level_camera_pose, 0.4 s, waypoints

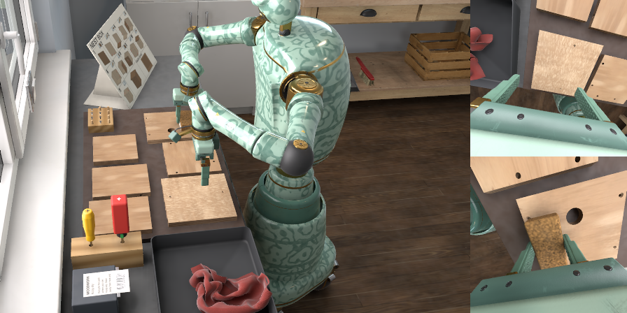R -113 1156 1780, -6 100 -1, -98 -6 -20, 54. L -38 1024 1315, 0 100 0, -19 0 98, 110. Base. Camera 1215, 3 59 80, 100 -6 0
R472789695494600499402494480054 L490756579500600500481500598110 B500500500

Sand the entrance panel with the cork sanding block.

R454791692493600498402492480044 L491756579
